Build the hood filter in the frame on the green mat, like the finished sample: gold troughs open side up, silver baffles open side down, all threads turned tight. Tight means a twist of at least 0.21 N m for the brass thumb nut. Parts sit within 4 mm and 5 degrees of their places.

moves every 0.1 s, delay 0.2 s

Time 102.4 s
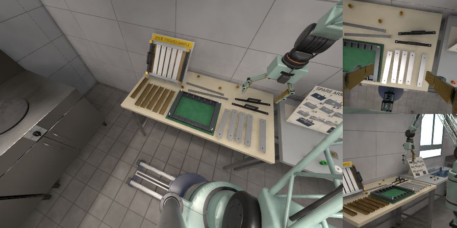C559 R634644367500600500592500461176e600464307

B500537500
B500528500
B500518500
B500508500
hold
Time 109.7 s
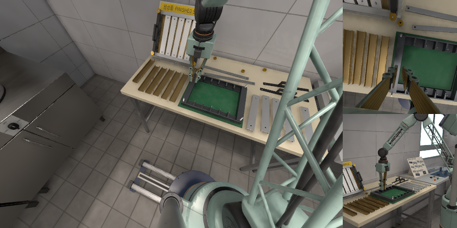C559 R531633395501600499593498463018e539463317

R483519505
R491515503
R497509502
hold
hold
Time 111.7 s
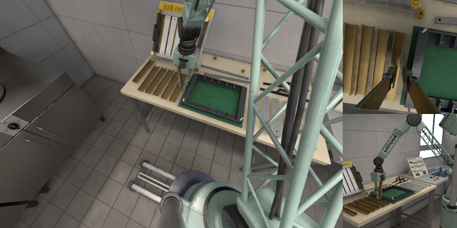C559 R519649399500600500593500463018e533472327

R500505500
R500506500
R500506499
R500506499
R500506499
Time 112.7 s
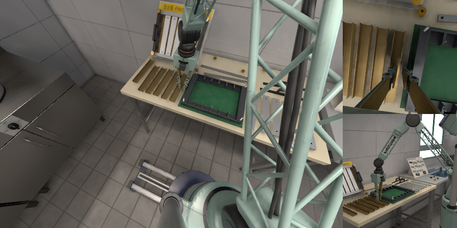C559 R519652399500600500593500463018e533473329

hold
R500500500500500500482
hold
hold
hold
R501498500
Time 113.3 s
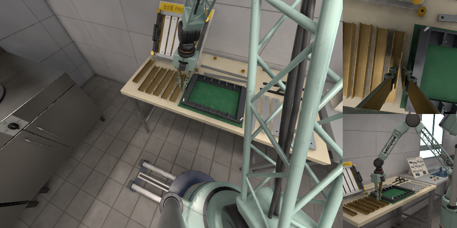C559 R519652399500600500593500463003e533473329

R501489499
R502477499
R509465496
R519461494
R530466489499501500500
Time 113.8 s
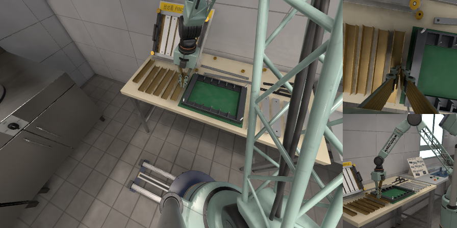C559 R521644398500600501593500463002e535468323

R539476486499502500500
R544488484
R543498485499501499500
R532512489
R520519493
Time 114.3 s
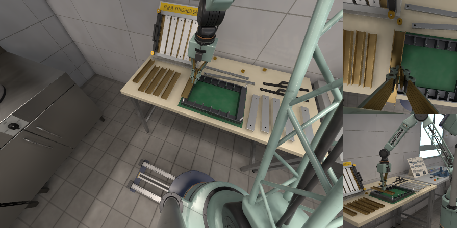C559 R541633391499600501592502461002e547460312

R509520498
R502514499
R500508500
R500503500
hold
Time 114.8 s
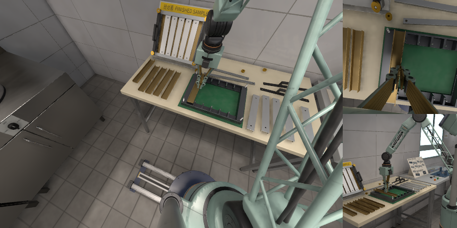C559 R546641389500600500592500461002e549463317

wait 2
R500500500
R500502501
R500504501
R500505500
R499505500
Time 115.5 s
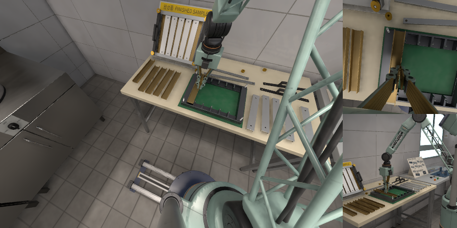C559 R546642389500600500592500461002e549463318

R499505500
R500505500
R501505500
R500505500
R500505500
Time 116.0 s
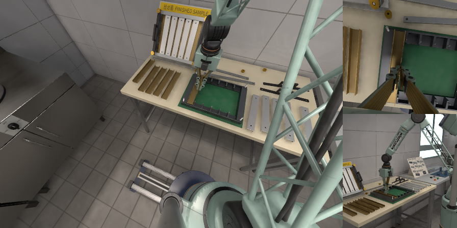C559 R546645389500600500592500461002e549465320

R500505500
R500505500
R500505500
R500505500500500500510
R500504500500500500509
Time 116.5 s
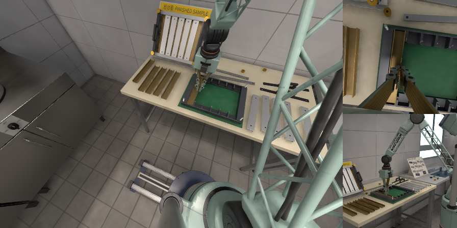C559 R546648389500600500592500461002e549466322

hold
R500500500
hold
hold
hold
hold
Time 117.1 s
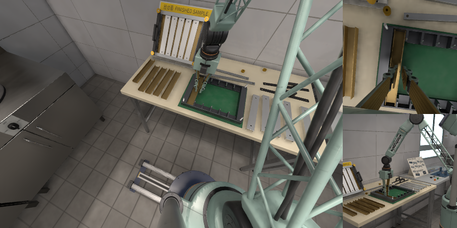C559 R546649389500600500592500461016e549467323

hold
R499489500
R495477502500500500503
R480473507
R464480513
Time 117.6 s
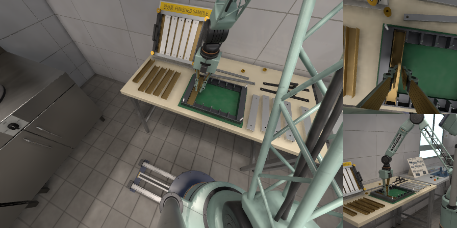C559 R545644390500600500592500461015e548465320

R453488516499499500500
R450493517500498500500
R448499518500498501500
R449502518500499501500
R456505516
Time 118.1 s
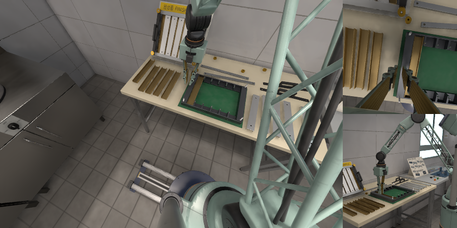C559 R522638398501600499593499463018e535466320

R464508512
R476511508
R487513505
R495509502
hold
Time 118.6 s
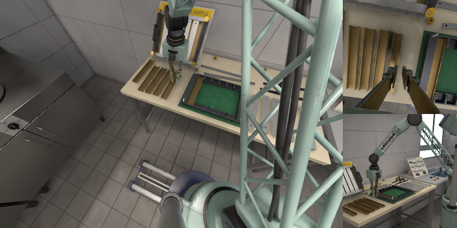C559 R505642403502600499593498463018e525472326

hold
hold
R500508502
R499515504
R499518503
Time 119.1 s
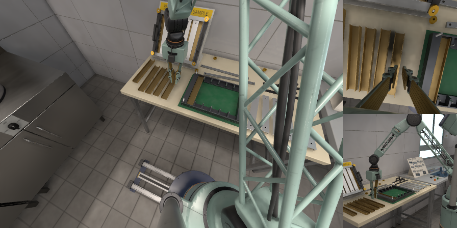C559 R505644404500600500593500463018e526473327

R500515501
R500511500
R500509500
hold
hold
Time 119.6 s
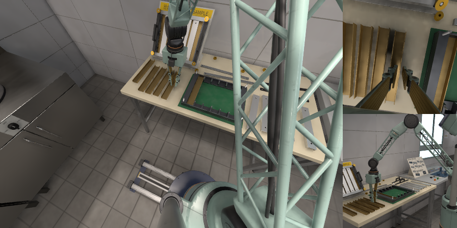C559 R505651405500600500593500463018e524477331

hold
R500500500500500500482
hold
hold
hold
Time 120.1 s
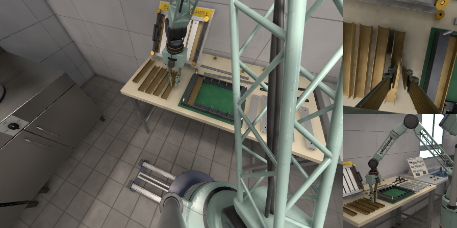C559 R505652405500600500593500463016e524477331

hold
hold
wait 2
R504491498
R510482496
R521476492
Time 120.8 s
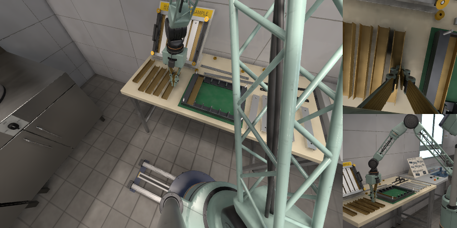C559 R506651404500600500593499463002e525476330

R530476488
R537474486499501500500
R540474485499502500500
R542478484499502499500
R543483484
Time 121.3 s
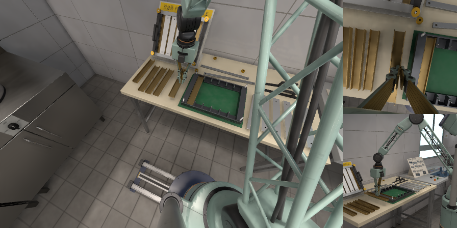C559 R522637398499600501592501462002e536465319

R544490483
R545498483
R544506483
R542509484
R535511487
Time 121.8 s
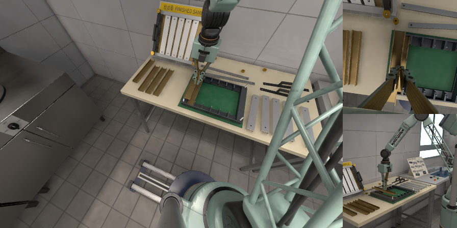C559 R545634389499600500592501461002e549459312

R527512489
R517512494
R509510497
R503506499
R501503500
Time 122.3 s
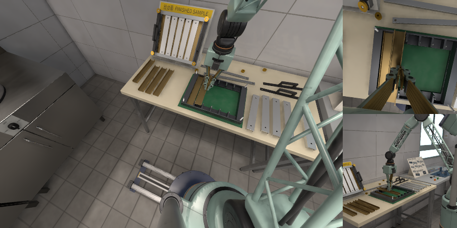C559 R558640384500600500592500461002e556460314

hold
R500500500
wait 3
R500501500
R500503501
R500504501
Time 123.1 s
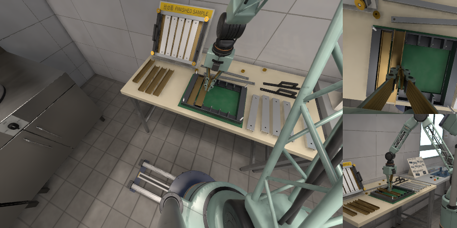C559 R558641384500600500592500461002e556461315

R500505500
R500505499
R500505500
R500504500
R500505500
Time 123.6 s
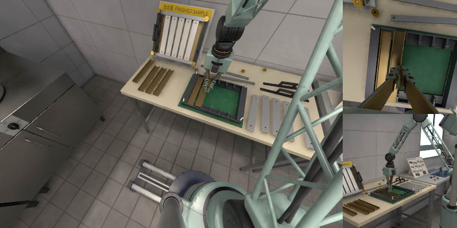C559 R558644384500600500592500461002e556462317

R500505500
R500505500
R500505500
R500505500
R500505500
